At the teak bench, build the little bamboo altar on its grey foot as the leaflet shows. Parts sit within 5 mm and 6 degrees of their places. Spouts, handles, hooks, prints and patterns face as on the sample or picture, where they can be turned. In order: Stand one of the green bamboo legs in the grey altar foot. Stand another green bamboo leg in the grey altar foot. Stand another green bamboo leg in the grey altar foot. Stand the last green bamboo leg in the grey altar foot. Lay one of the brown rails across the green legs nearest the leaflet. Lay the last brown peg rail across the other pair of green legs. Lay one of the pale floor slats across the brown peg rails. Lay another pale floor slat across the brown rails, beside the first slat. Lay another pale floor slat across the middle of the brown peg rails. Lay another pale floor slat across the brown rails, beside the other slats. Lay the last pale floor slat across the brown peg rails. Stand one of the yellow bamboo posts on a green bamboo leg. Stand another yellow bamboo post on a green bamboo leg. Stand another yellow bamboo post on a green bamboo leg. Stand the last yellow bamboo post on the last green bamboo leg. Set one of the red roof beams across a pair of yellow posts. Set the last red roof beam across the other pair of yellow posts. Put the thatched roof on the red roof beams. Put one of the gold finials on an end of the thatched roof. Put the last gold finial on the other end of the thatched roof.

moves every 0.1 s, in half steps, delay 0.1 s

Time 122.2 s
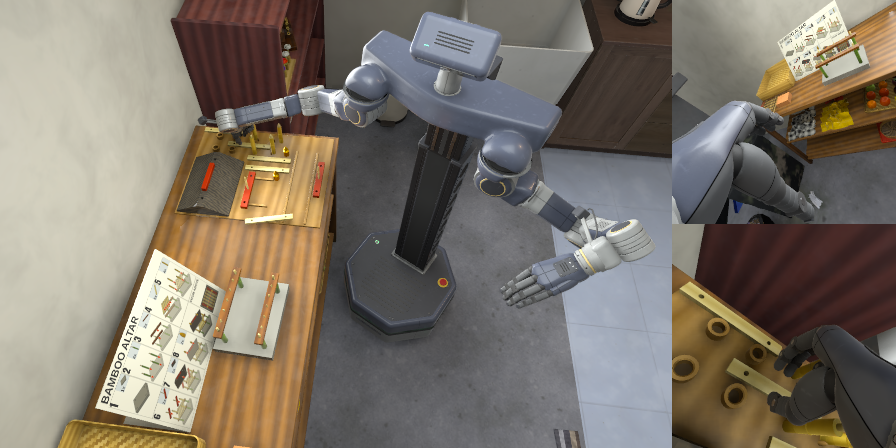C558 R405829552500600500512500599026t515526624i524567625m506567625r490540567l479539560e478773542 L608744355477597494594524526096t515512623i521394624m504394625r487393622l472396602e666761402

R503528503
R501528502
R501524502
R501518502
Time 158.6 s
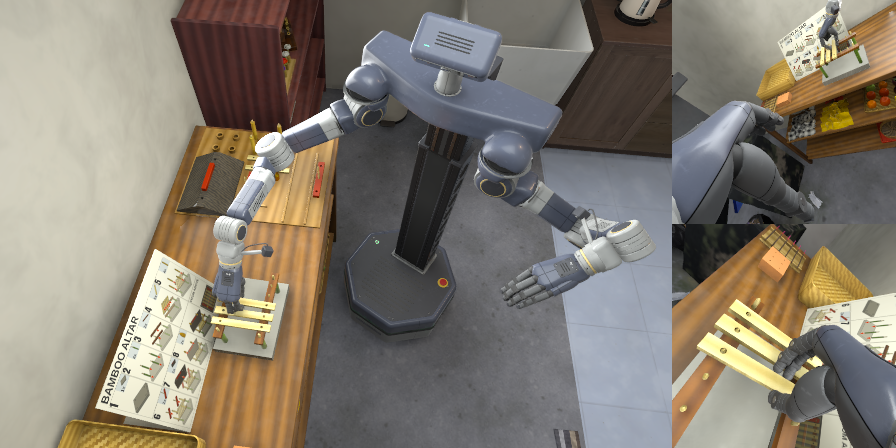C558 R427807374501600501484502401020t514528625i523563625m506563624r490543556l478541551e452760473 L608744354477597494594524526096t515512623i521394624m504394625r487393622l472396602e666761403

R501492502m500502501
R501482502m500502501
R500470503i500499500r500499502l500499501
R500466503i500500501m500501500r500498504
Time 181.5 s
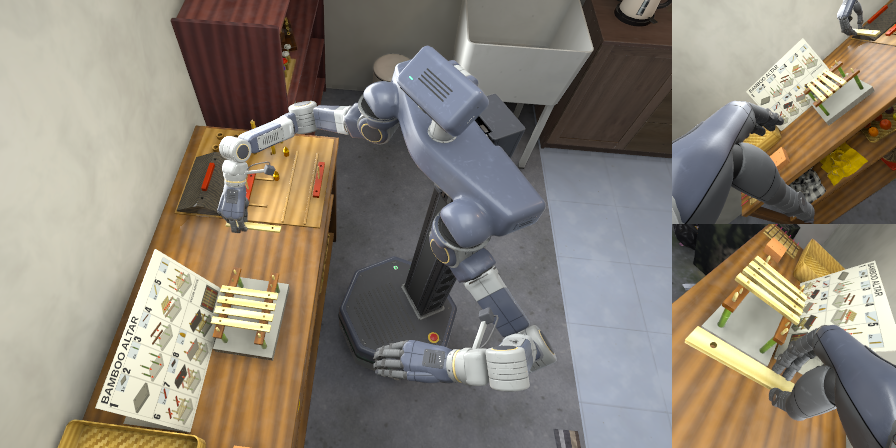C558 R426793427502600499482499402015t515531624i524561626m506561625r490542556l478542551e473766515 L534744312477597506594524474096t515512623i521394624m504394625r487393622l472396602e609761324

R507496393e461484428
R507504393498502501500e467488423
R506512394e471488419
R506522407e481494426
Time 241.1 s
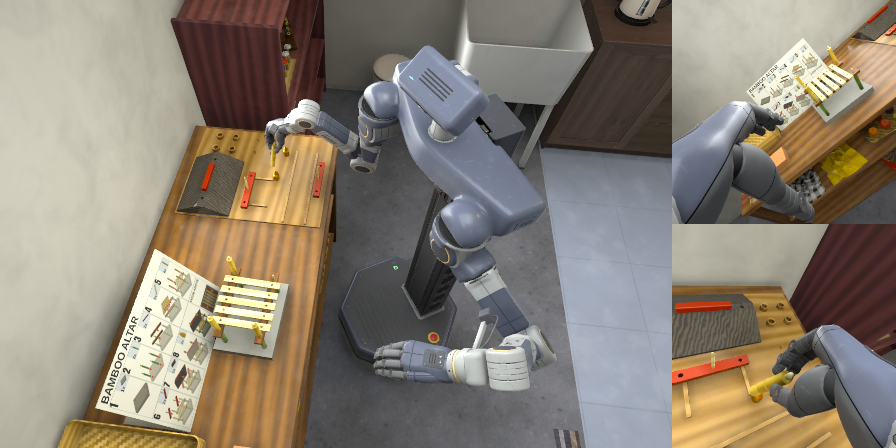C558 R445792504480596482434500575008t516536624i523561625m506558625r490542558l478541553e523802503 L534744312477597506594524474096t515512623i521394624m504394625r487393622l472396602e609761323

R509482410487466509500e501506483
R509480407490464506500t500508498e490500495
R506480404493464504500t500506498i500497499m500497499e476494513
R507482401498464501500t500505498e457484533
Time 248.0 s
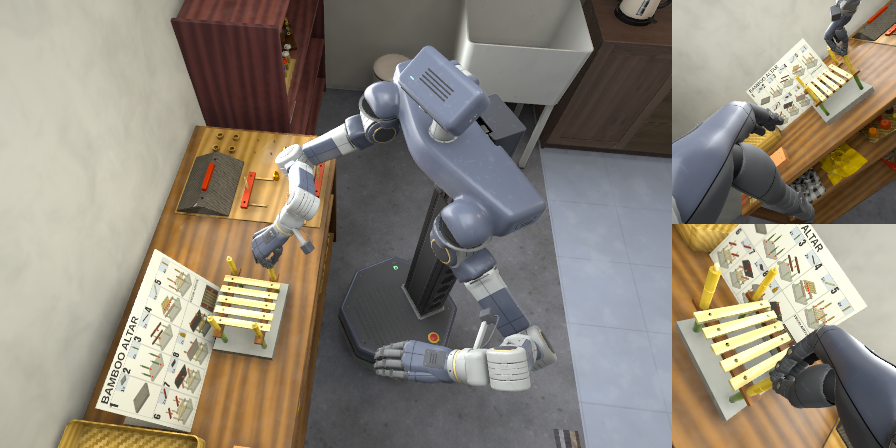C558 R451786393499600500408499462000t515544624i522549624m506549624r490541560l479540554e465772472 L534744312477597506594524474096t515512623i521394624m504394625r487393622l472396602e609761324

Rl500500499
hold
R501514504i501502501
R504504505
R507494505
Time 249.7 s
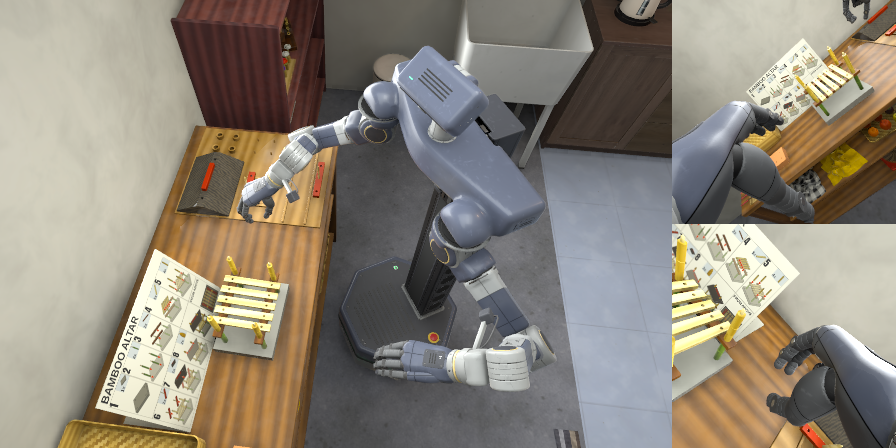C558 R439778429491599491403489477031t515524624i524570625m506571625r491539565l479538558e473778499 L534744312477597507594524474096t515512623i521394624m504394625r487393622l472396602e609761324

R465534597497514505500l500500501e582544561
R465536597498516501500l500500501e579536548
R465536594502516499500e567526537
R464538593505516496500e555518529
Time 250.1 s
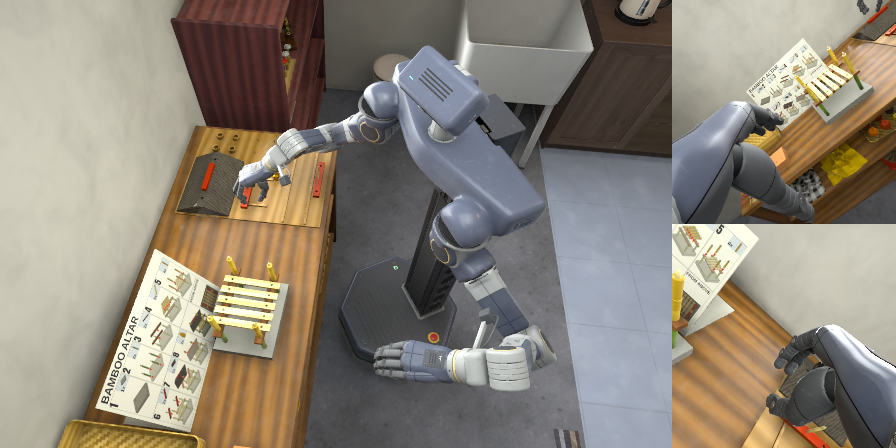C558 R432785450487599490402486489032t515524624i524570625m506571625r491540566l479539559e491787512 L534744312477597507594524474096t515512623i521394624m504394625r487393622l472396602e609761324

R464542593508514491500e541510523
R464542593508514488500e531502520
R463544591506514489500e524500519
R464546590508514491500e522500516
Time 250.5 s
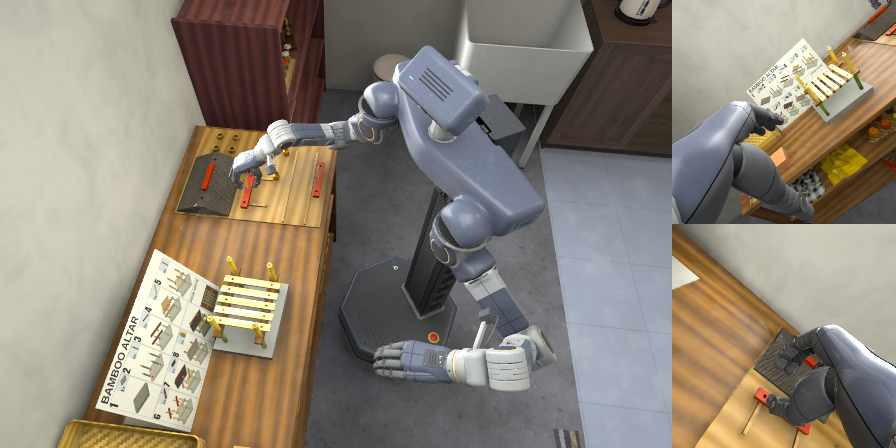C558 R425794471493600496400493499032t515524624i524570625m506571625r491540566l479539559e501790517 L534744312477597507594524474096t515512623i521394624m504394625r487393622l472396602e609761324

R466548588506512492500e522500513
R467550584505512493500e522502510
R475552572502510496500
R482546556502508499500
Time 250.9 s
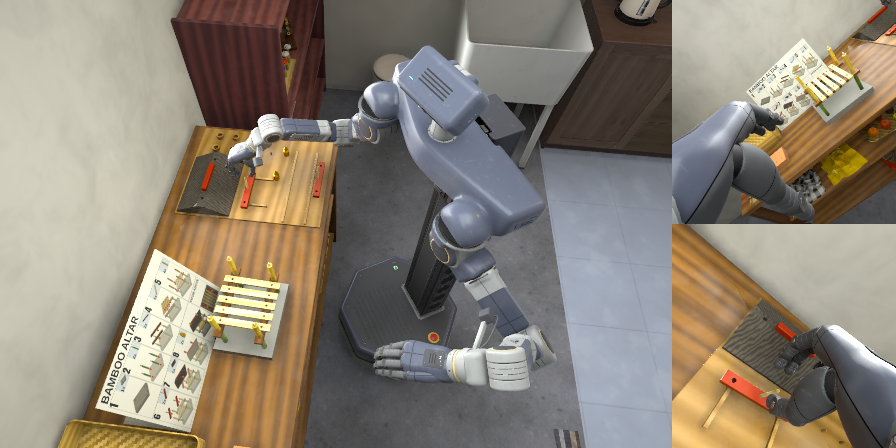C558 R418805490500600500400500508032t515524624i524570625m506571625r491540566l479539559e506790520 L534744312477597506594524474096t515512623i521394624m504394625r487393622l472396602e609761324

R489532530
R496518511
R501508502
hold
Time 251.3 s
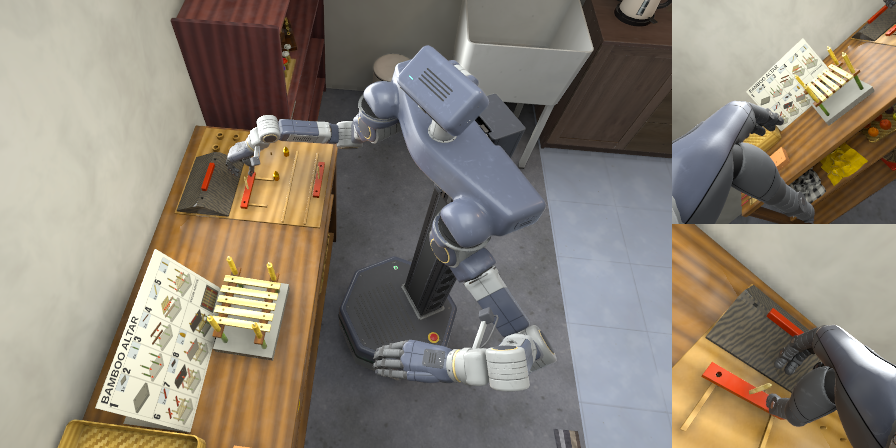C558 R416812495500600500401500510032t515524624i524570625m506571625r491540566l479539559e509792519 L534744312477597506594524474096t515512623i521394624m504394625r487393622l472396602e609761324

R501498502500502500500
R501498502
hold
R501500502
R501506502
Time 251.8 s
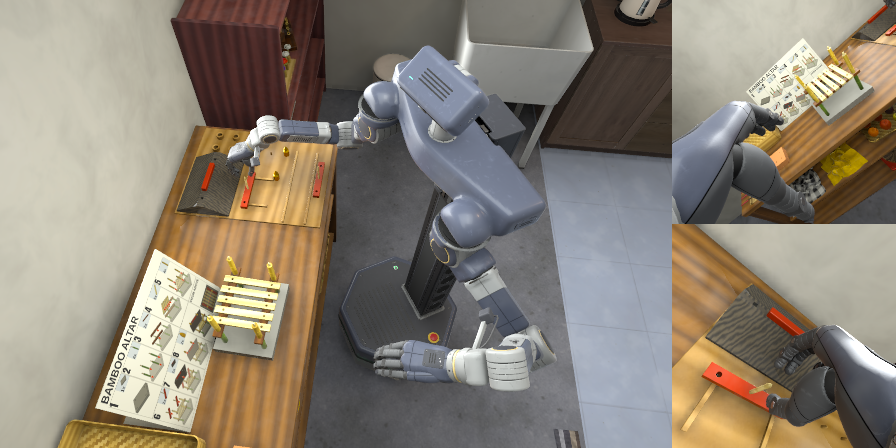C558 R416812495500600500401500511032t515524624i524570625m506571625r491540566l479539559e509792519 L534744312477597506594524474096t515512623i521394624m504394625r487393622l472396602e609761324

R501514502
R501526502
R503540500
R503550500e522514486
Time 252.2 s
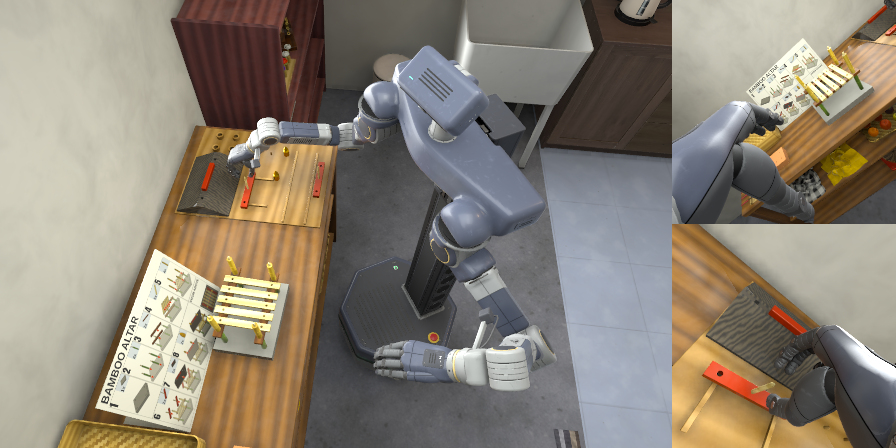C558 R416815495500600500401500511032t515524624i524570625m506571625r491540566l479539559e511793518 L534744312477597506594524474096t515512623i521394624m504394625r487393622l472396602e609761324

R501554502e522514486
R501556502e521516484
R501552502e518514484
R500542500e515510487
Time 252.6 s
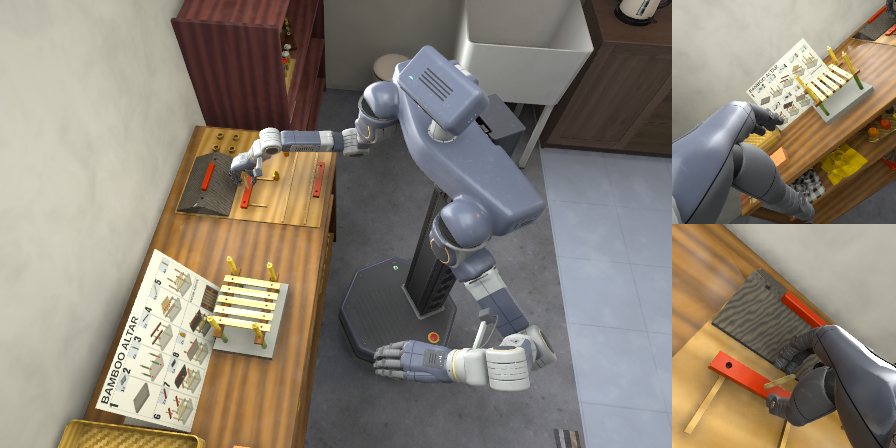C558 R417827495500600500401500511032t515524624i524570625m506571625r491540566l479539559e515796514 L534744312477597506594524474096t515512623i521394624m504394625r487393622l472396602e609761324

R501532502e511508491
R501522502
R501512502t500504500i500496500m500496500
R501506502t500505500i500495500m500495500
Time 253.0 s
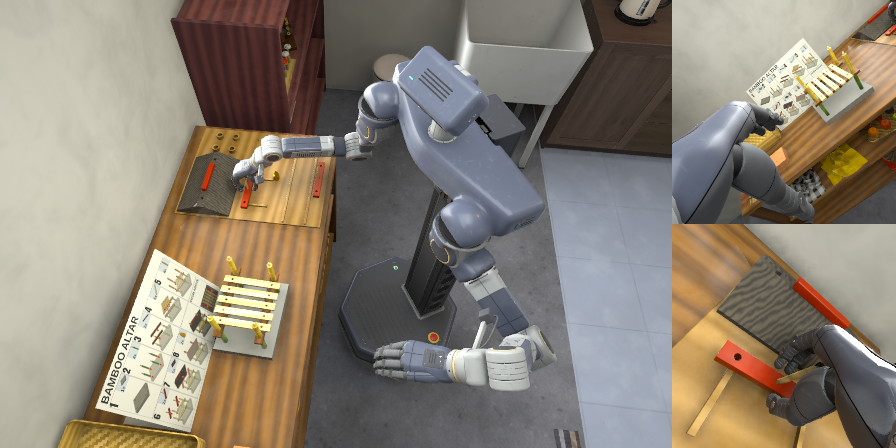C558 R416834495500600500401500511032t515524624i524570625m506571625r491540566l479539559e517798512 L534744312477597506594524474096t515512623i521394624m504394625r487393622l472396602e609761324

Ri500495500
Rt500504500i500495500m500495500
Rt500504500i500495500m500495500
Rt500499500i499500500m500495500
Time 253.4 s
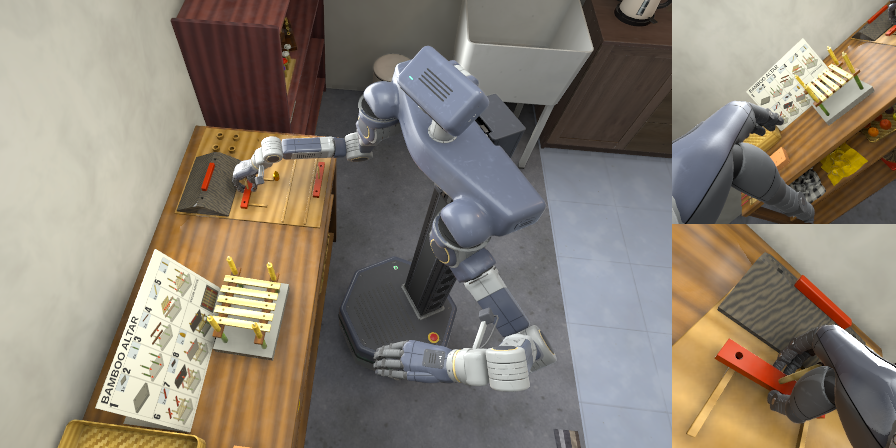C558 R416835495500600500401500511022t515528624i524565626m506566625r491540566l479539559e517798511 L534744312477597506594524474096t515512623i521394624m504394625r487393622l472396602e609761323

Rt500506498i499497499m500498499
Rt501516495i498493497m500495497r499500498l500501498
Rt502526491i498488496m499491495r500500497l501500497
Rt503525491i498488496m499489495l501501497
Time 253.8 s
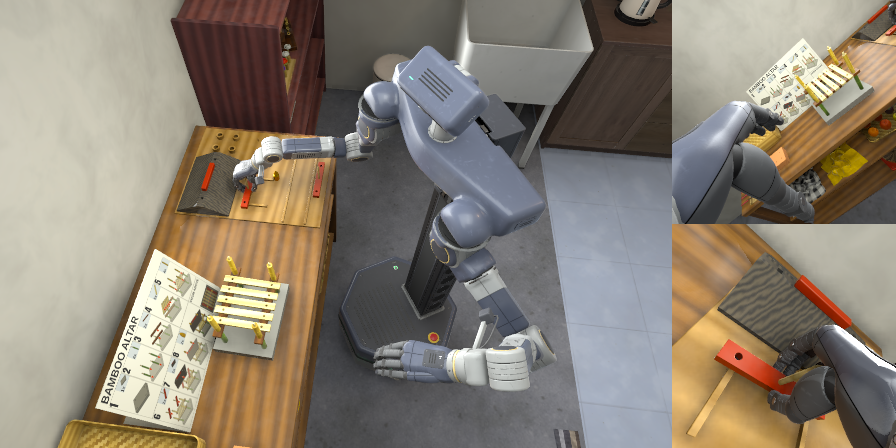C558 R417835495500600500401500511020t515528624i523563625m507564625r490540565l479539559e517798511 L534744312477597506594524474096t515512623i521394624m504394625r487393622l472396602e609761323

R503490500i499488496r500500497l501501497
R502478499i499487496r500500497
R502450496498494501500l500500498
R502422487500488500500r500500497l500500498
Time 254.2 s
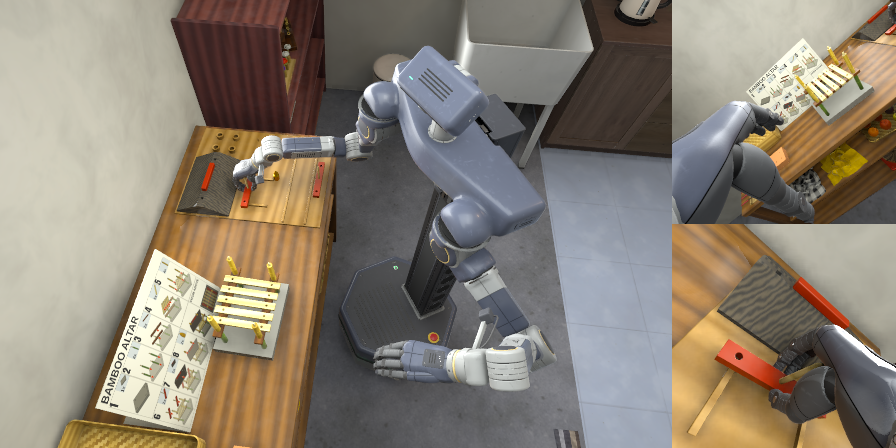C558 R417833495500600500401500511018t515530624i524563625m506563625r490540561l479540555e517798512 L534744312477597506594524474096t515512623i521394624m504394625r487393622l472396602e609761323

R505410469500484500500e464472532
R508412448500478500500r500501497l500501498e457468530
R509418434500476500500e450468522
R511426424500474500500e445470513
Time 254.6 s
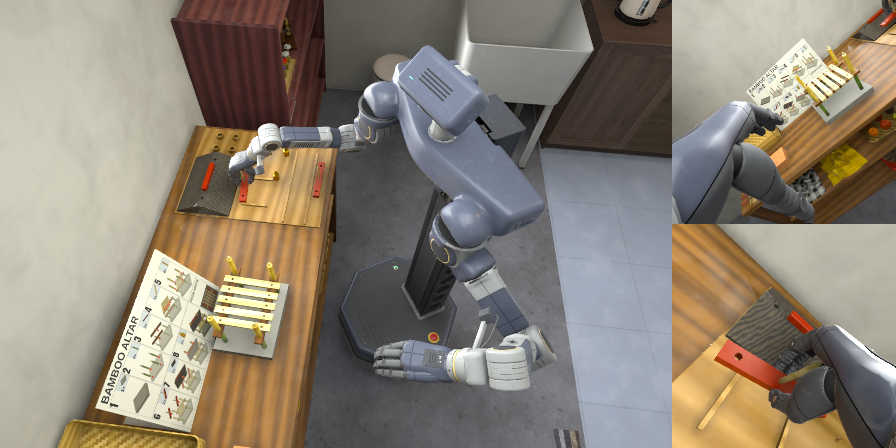C558 R417816488500600500400500499018t515530624i524563625m506564625r490540558l479540553e510793518 L534744312477597506594524474096t515512623i521394624m504394625r487393622l472396602e609761324

R511434416499474498500r499501499l500501499e440470505
R511440413499472498500e438468499
R512444410499470498500e437466492
R512448410500470500500r500501499e436466484
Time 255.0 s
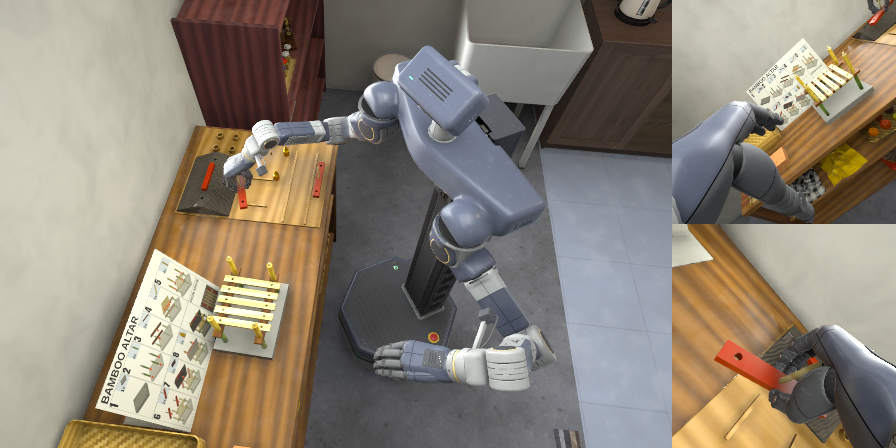C558 R418801470500600500402500479018t515530624i524563625m506564625r490542557l478542551e498786520 L534744312477597506594524474096t515512623i521394624m504394625r487393622l472396602e609761324

R512452407498470501500e435466477
R512454404497470500500e435464472
R514458403499470498500e436462463
R512460402500468500500e438462456
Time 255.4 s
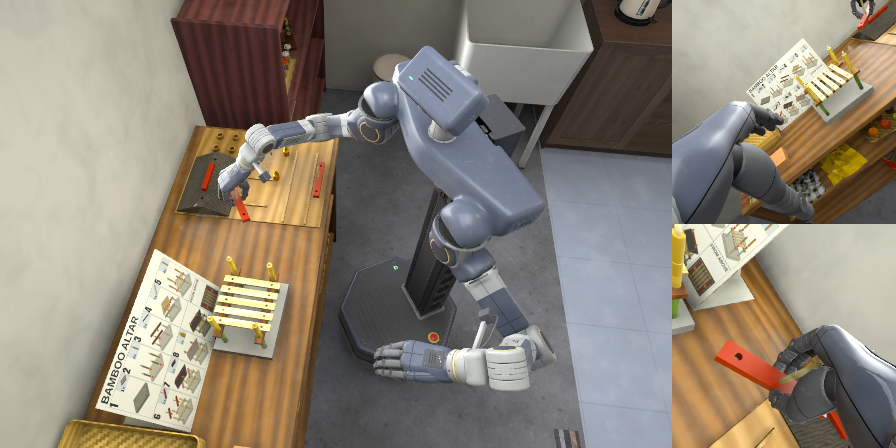C558 R420790449500600500410500457018t515530624i524563625m506564625r490542556l478542551e483778516 L534744312477597506594524474096t515512623i521394624m504394625r487393622l472396602e609761324

R512462402500468500500e442464449
R514464400497468500500e448464447
R514466400497468500500
R514468400500468500500
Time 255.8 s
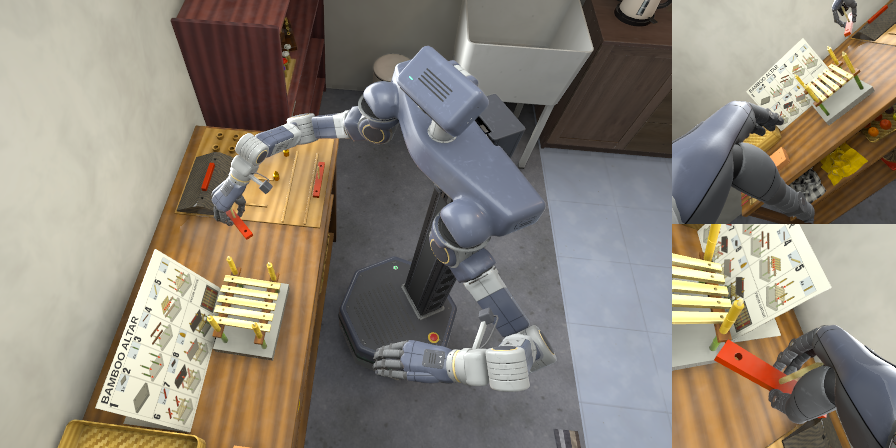C558 R422782427501600500422501437018t515530624i524563625m506564625r490542556l478542551e470770505 L534744312477597506594524474096t515512623i521394624m504394625r487393622l472396602e609761324

R514470400500470500500
R512474399498470501500
R512476399498470501500e474462427
R512476399497470500500e478460423
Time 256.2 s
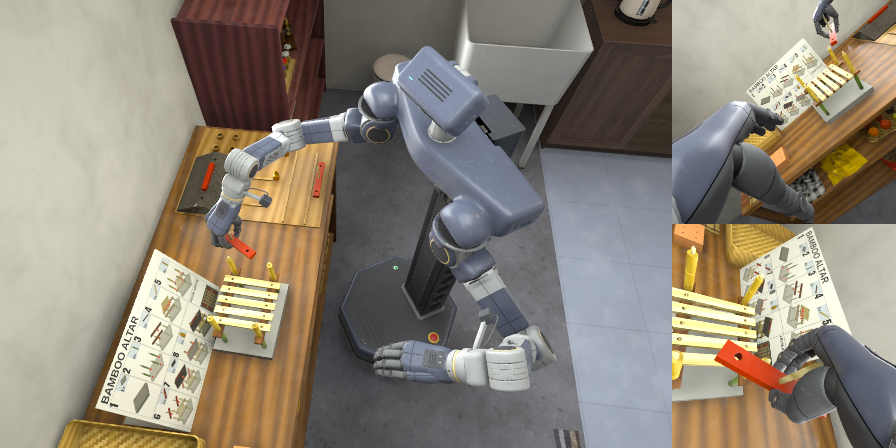C558 R423776404501600501439501420018t515530624i524563625m506564625r490542556l478542551e461762490 L534744312477597506594524474096t515512623i521394624m504394625r487393622l472396602e609761324

R512480399499470498500e487464418
R514484397500472500500e495466412
R514488397498474501500e502466411
R514492397498474501500e510466409
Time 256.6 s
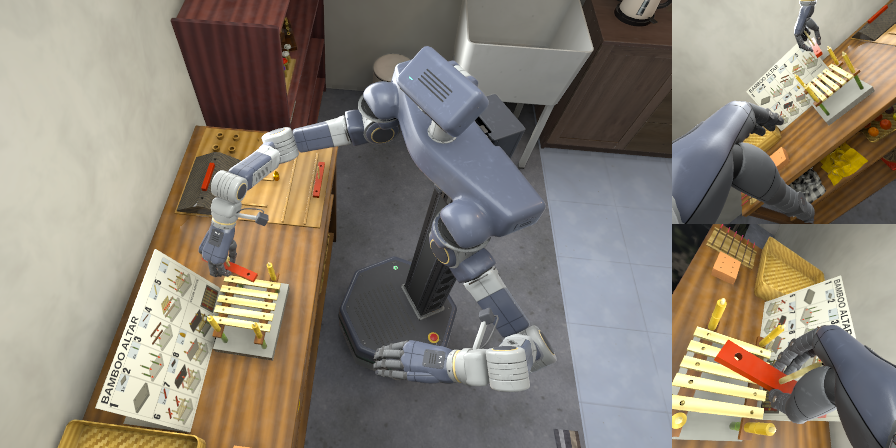C558 R425772381502600501459502409018t515530624i524563625m506564625r490542556l478542551e457753472 L534744312477597506594524474096t515512623i521394624m504394625r487393622l472396602e609761324

R514500397498476501500e519468403
R514510403498478501500e526470405
R509526423498482501500
R505536448498486501500
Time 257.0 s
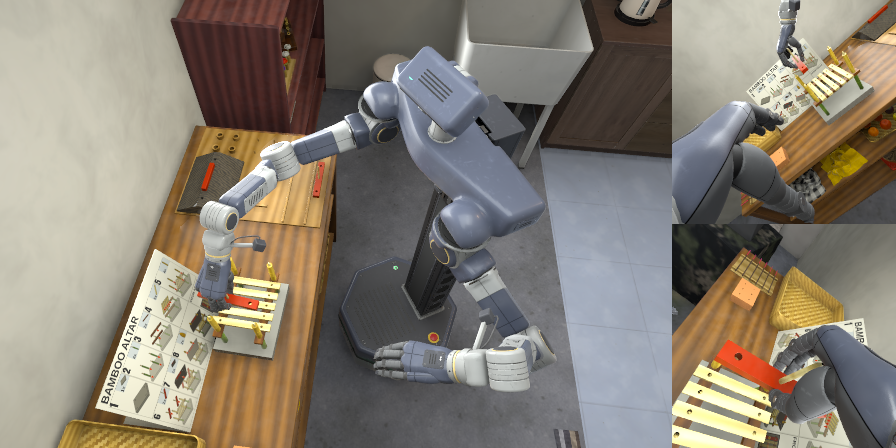C558 R427772358501600501476502403018t515530624i524563625m506564625r490542556l478542551e460745451 L534744312477597506594524474096t515512623i521394624m504394625r487393622l472396602e609761324

R503530476497492500500
R502518496
R500508506500500500500
hold
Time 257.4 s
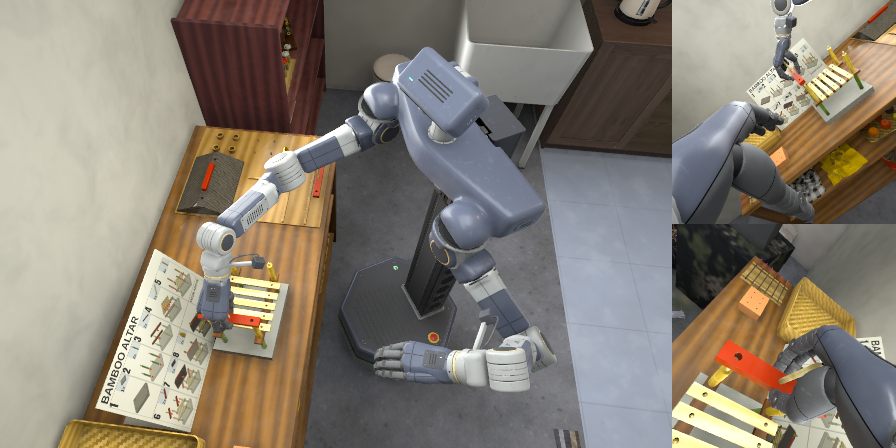C558 R428778350502600501483501401018t515530624i524563625m506564625r490542556l478542551e463746443 L534744312477597507594524474096t515512623i521394624m504394625r487393622l472396602e609761324

hold
R501498502498500501500
hold
R501498504
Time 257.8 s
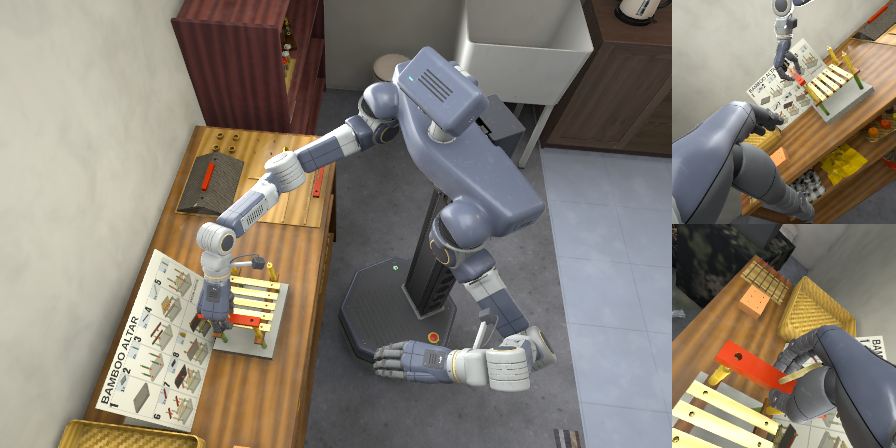C558 R428779350501600501483501401018t515530624i524563625m506564625r490542556l478542551e463746443 L534744312477597507594524474096t515512623i521394624m504394625r487393622l472396602e609761324

hold
R502500506
R502504506497500500500
R501510507496502498500
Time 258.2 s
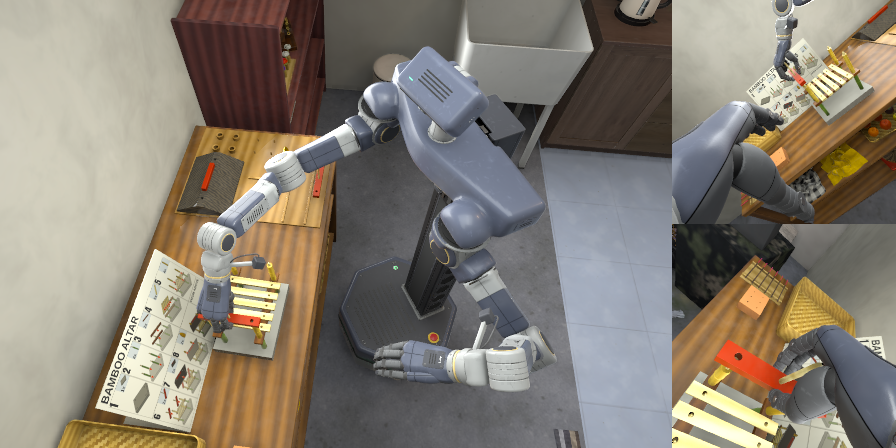C558 R428779351501600501483501401018t515530624i524563625m506564625r490542556l478542551e463746444 L534744312477597507594524474096t515512623i521394624m504394625r487393622l472396602e609761324

R501512507496502498500
R502514506
R501514504498500501500
R501514504
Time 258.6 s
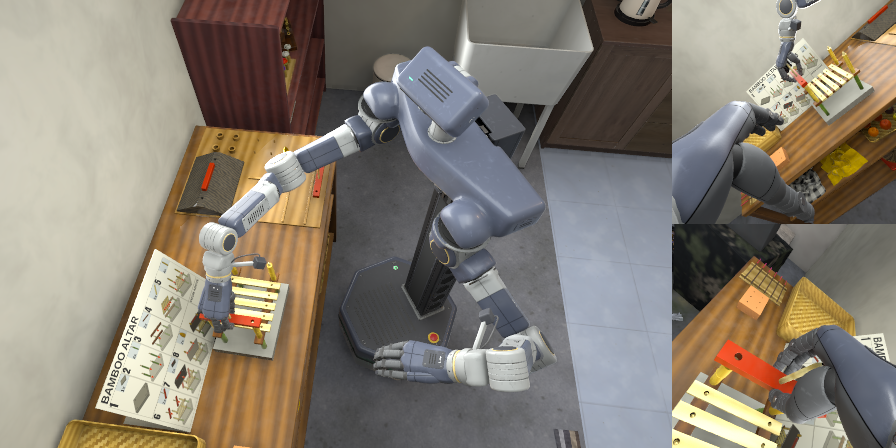C558 R428781351502600498483498402018t515530624i524563625m506564625r490542556l478542551e463749446 L534744312477597507594524474096t515512623i521394624m504394625r487393622l472396602e609761324

R504512505
R504508505
R504506505
hold
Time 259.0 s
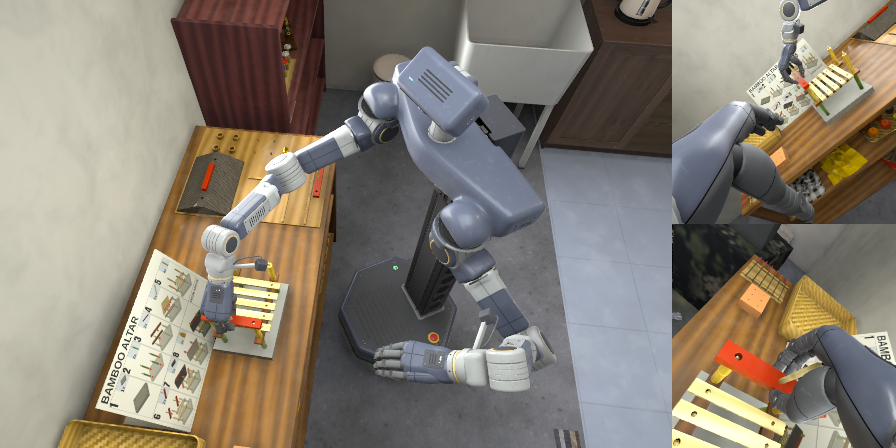C558 R428784351501600498483498402018t515530624i524563625m506564625r490542556l478542551e463751447 L534744312477597507594524474096t515512623i521394624m504394625r487393622l472396602e609761324

hold
Rt504523492i497486495
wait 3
R501498504
hold
R501498504
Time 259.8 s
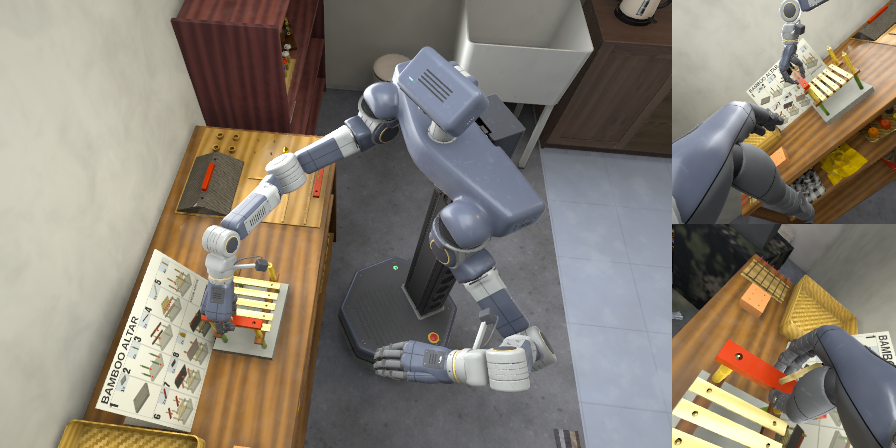C558 R428785351501600498483498402018t515530624i523563625m506563625r490542556l478542551e463751447 L534744312477597507594524474096t515512623i521394624m504394625r487393622l472396602e609761324

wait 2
R501498504t502512497i499493498m500494498
Rt499500500i500499500m500499500
Rt500499500i500502500m500502500
Rt500498500i500503500m500503500
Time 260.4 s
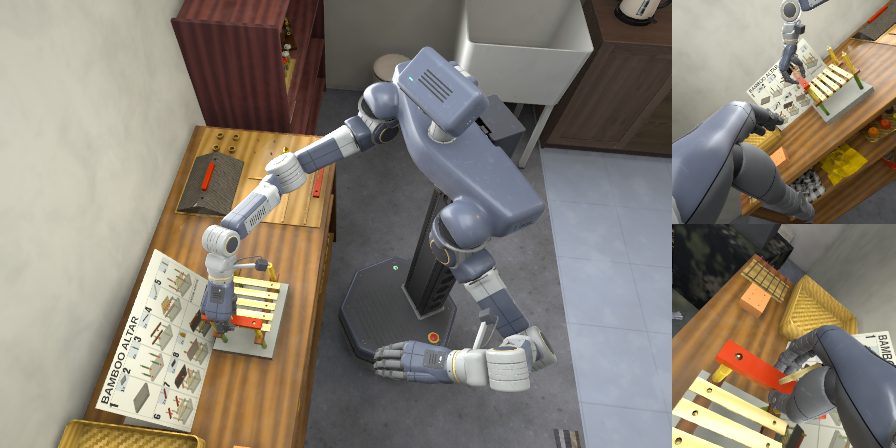C558 R428785352501600498483498402021t515528624i523564625m506564625r490542556l478542551e463751447 L534744312477597507594524474096t515512623i521394624m504394625r487393622l472396602e609761324

Rt500497500i500504500m500504500
Rm500503500
Ri500502500r500499502l500499501
Rm500501500r500499504l501498503
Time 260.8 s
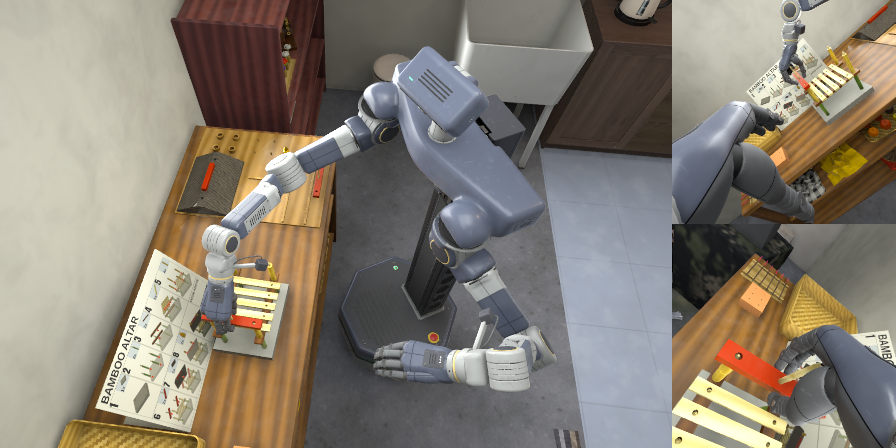C558 R428785352501600498483498402028t515525624i523568626m506568625r490542556l478542551e463751447 L534744312477597507594524474096t515512623i521394624m504394625r487393622l472396602e609761324

R503496503i501501500l501497504
R501490504m500501500r500499506l500499505
R501476504r500499505
R501460504r500499505l501499503
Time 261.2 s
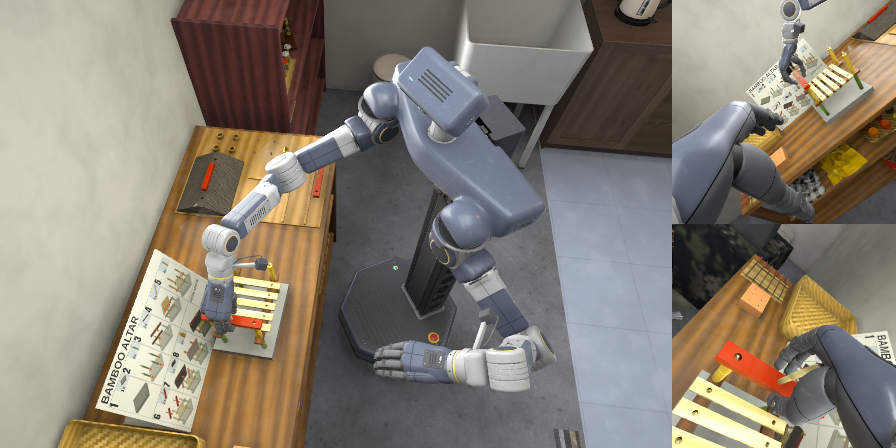C558 R428784352501600498483498402029t515525624i524569626m506569625r490541562l478539556e463751447 L534744312477597507594524474096t515512623i521394624m504394625r487393622l472396602e609761324

R501442502r500500502l501500502
R501428502r500500502
R503420503l500500501e498452491
R503422503l500500501e499450487
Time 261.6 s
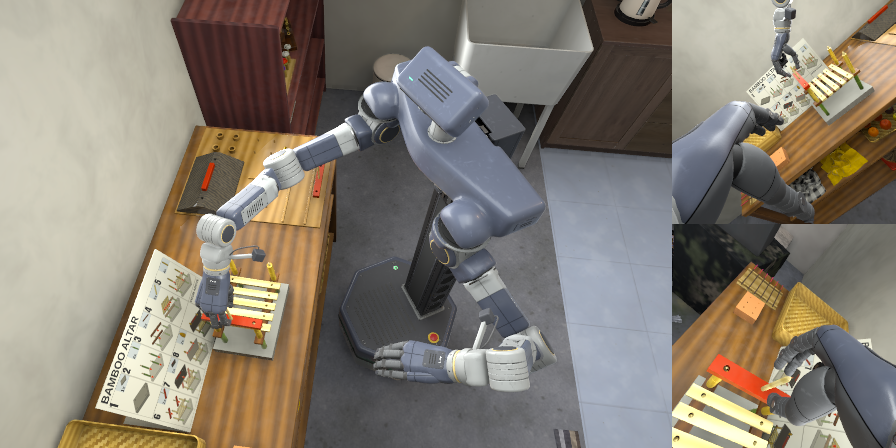C558 R428771352501600498483498402029t515525624i524569626m506569625r490540566l479539559e462745445 L534744312477597507594524474096t515512623i521394624m504394625r487393622l472396602e609761324

R501434504e501454489
R503454503
R500474503
hold
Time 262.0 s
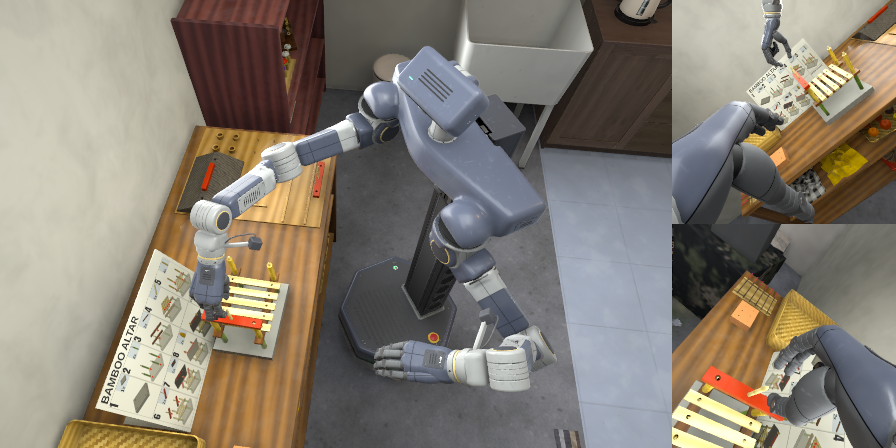C558 R428758352501600498483498402029t515525624i524569626m506569625r490540566l479539559e462736444 L534744312477597507594524474096t515512623i521394624m504394625r487393622l472396602e609761324

hold
hold
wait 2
B501503494
B502509482
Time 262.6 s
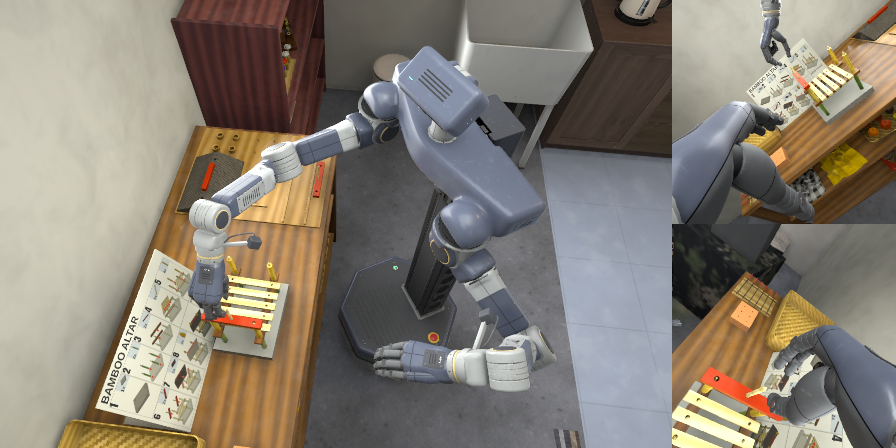C558 R428758352501600498483498402029t515525624i524569626m506569625r490540566l479539559e462735443 L534744312477597507594524474096t515512623i521394624m504394625r487393622l472396602e609761324

B503517469
B505523458
B506528448
R503498500 B507532439
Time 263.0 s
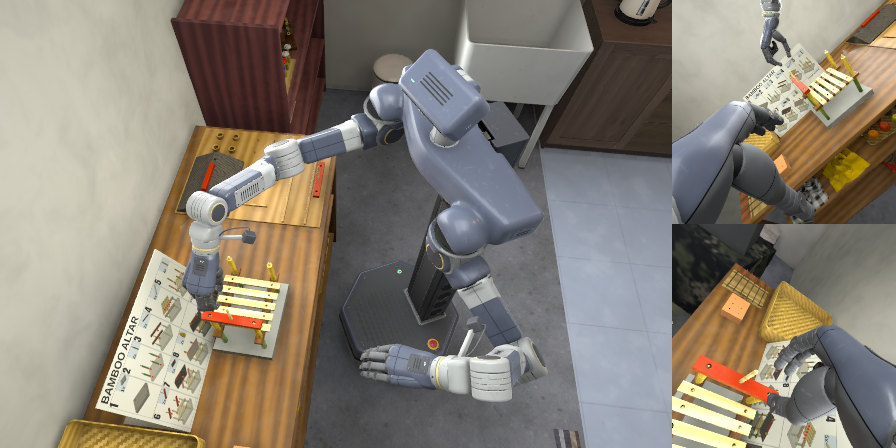C558 R422758358501600498474498403029t515525624i524569626m506569625r490540566l479539559e464735446 L525744309478597508591524466096t515512623i521394624m504394625r487393622l472396602e600761314

B509536432
B510539428
B510540425
B510540424
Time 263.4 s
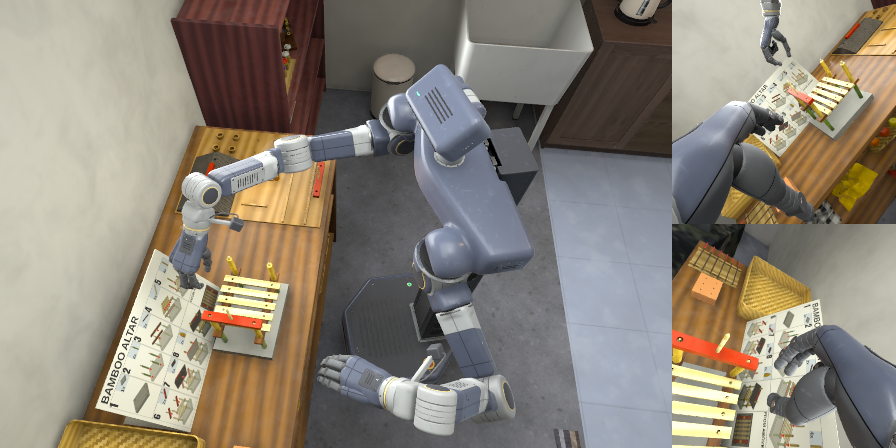C558 R412758372500600498456498410029t515525624i524569626m506569625r490540566l479539559e470735451 L502744304480597513583524449096t515512623i521394624m504394625r487393622l472396602e577761294

B510539425
B509537429
B508534435
B507530443
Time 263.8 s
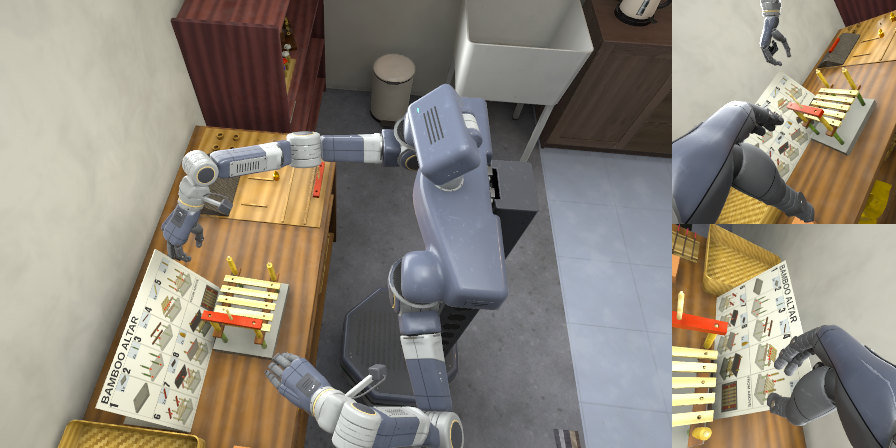C558 R403758391500600498437498423029t515525624i524569626m506569625r490540566l479539559e477735455 L476744304483597517569524432096t515512623i521394624m504394625r487393622l472396602e547761278

B506525452
B505520462
B503514474
B501507487
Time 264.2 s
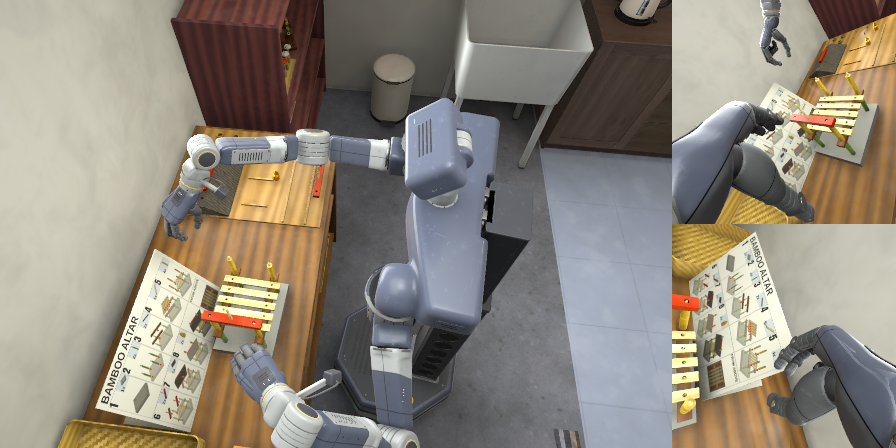C558 R399758405500600498426498433029t515525624i524569626m506569625r490540566l479539559e483735457 L458744308486597519558524422096t515512623i521394624m504394625r487393622l472396602e525761272

hold
hold
hold
hold
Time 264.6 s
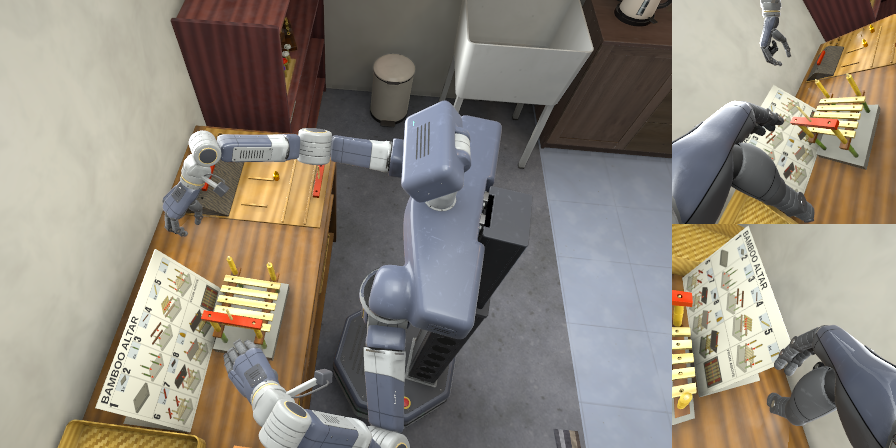C558 R399758407499600498424498435029t515525624i524569626m506569625r490540566l479539559e483736457 L456744309486597520556524421096t515512623i521394624m504394625r487393622l472396602e521761271

hold
hold
hold
hold
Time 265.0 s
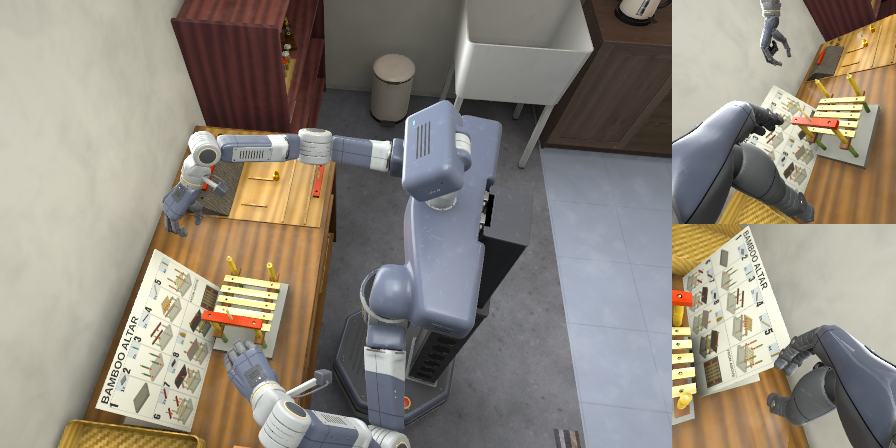C558 R399758407500600498424498435029t515525624i524569626m506569625r490540566l479539559e483735457 L456744309486597520556524421096t515512623i521394624m504394625r487393622l472396602e521761271

hold
R504496502
R503488500
R507480505
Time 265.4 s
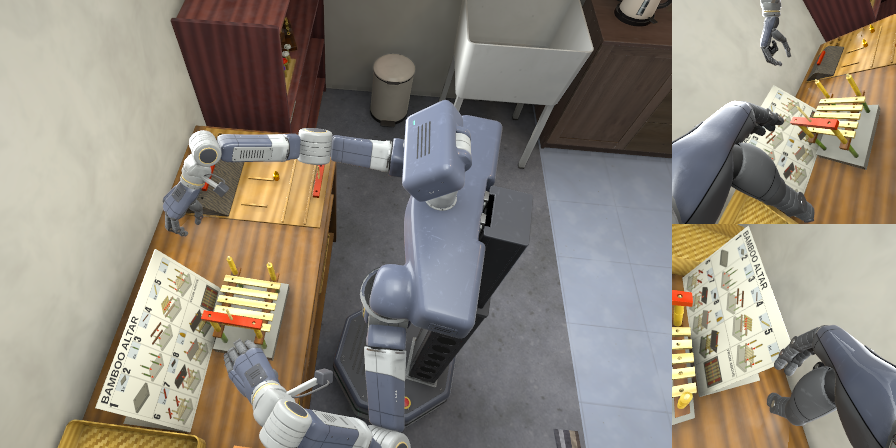C558 R399758407500600498424498435029t515525624i524569626m506569625r490540566l479539559e483735457 L456744309486597520556524421096t515512623i521394624m504394625r487393622l472396602e521761271

R521474524500504500500
R538474549500508500500
R555494572500512500500
R564514585500514500500
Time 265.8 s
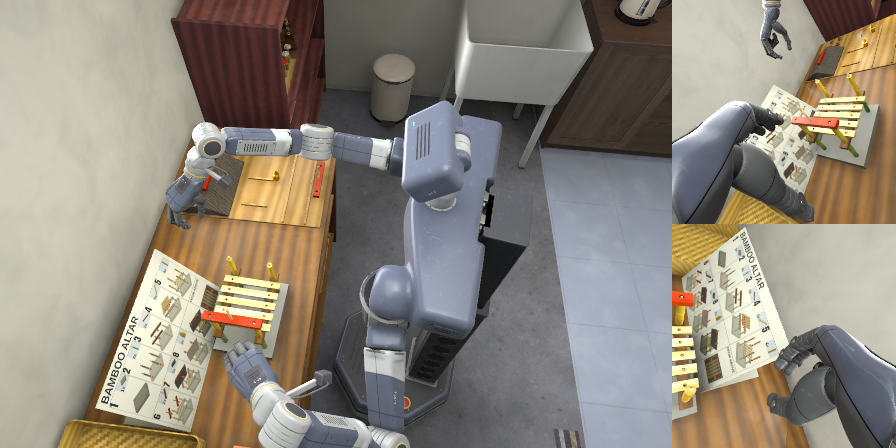C558 R403753412499600498422498437029t515525624i524569626m506569625r490540566l479539559e485735463 L456744309486597520556524421096t515512623i521394624m504394625r487393622l472396602e521761271

R566526588500516500500e547550590
R567530585502516499500e551542583
R566532581500516497500
R564534582500518497500
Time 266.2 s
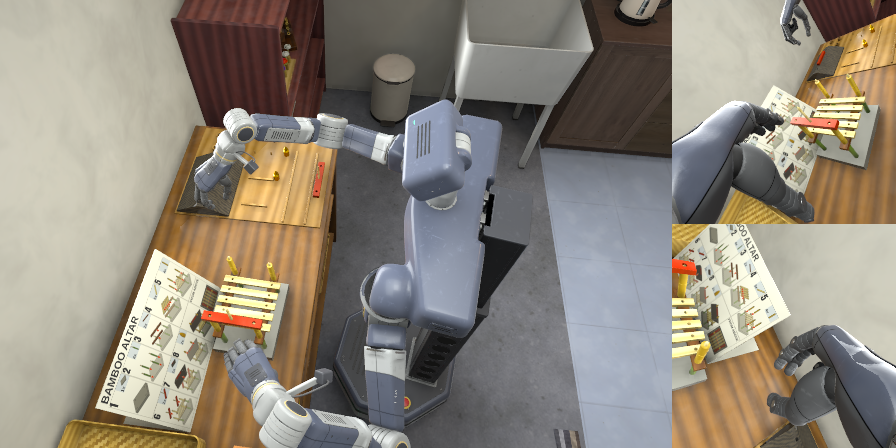C558 R417758430499600498415498447029t515525624i524569626m506569625r490540566l479539559e495746482 L456744309486597520556524421096t515512623i521394624m504394625r487393622l472396602e521761271

R565536584500520500500
R565536584500520500500
R562538584502518499500e572542546
R562540584502518499500e574536539
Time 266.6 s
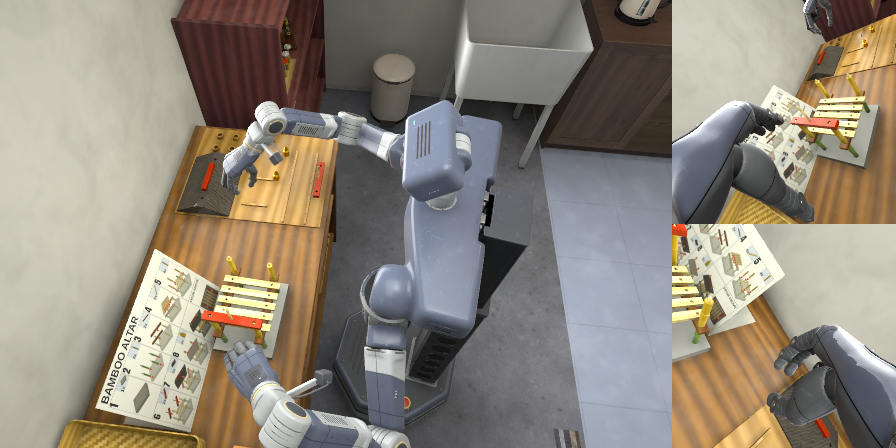C558 R432765447498600498409498460029t515525624i524569626m506569625r490540566l479539559e511758494 L456744309486597520556524421096t515512623i521394624m504394625r487393622l472396602e521761271

R563540581500520497500
R563540581500520497500
R561542579502520499500
R561544579502520499500
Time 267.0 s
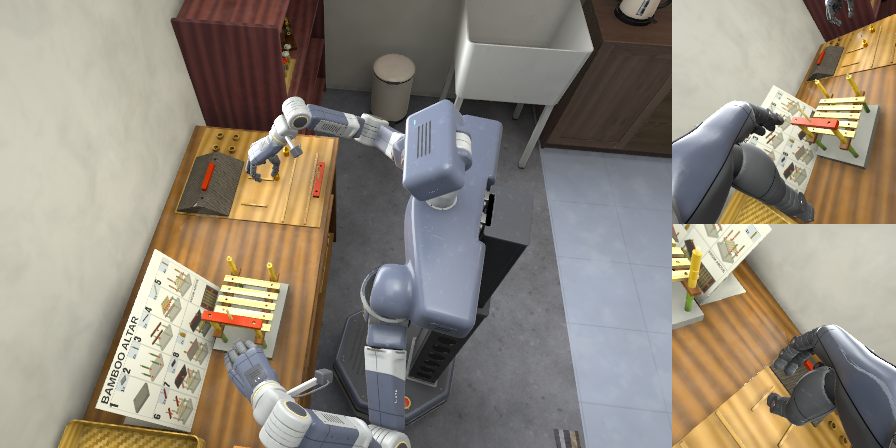C558 R446774464499600499404499473029t515525624i524569626m506569625r490540566l479539559e528767500 L456744309486597520556524421096t515512623i521394624m504394625r487393622l472396602e521761271

R561546579502520499500e586542501
R561548579500520500500e587540493
R560548578500518500500
R559550576502518499500
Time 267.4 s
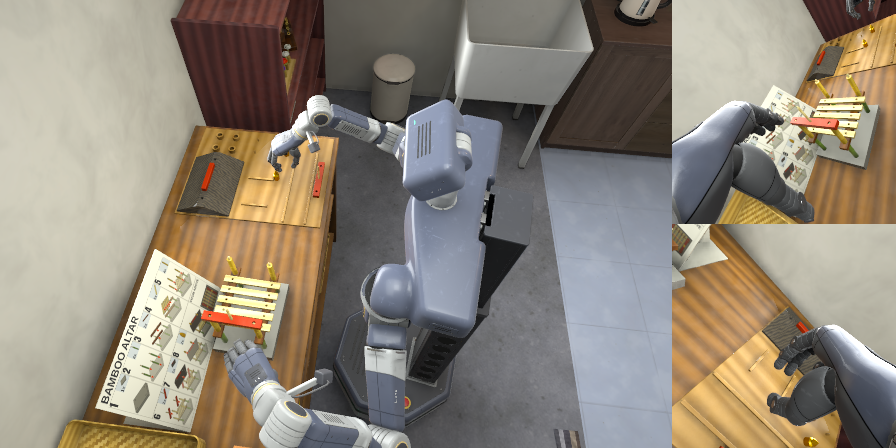C558 R459785481499600499401499489029t515525624i524569626m506569625r490540566l479539559e548778500 L456744309486597520556524421096t515512623i521394624m504394625r487393622l472396602e521761271

R556554576502518499500
R556558573502516499500
R553562570502516499500e559534459
R550566566500516500500e552530457
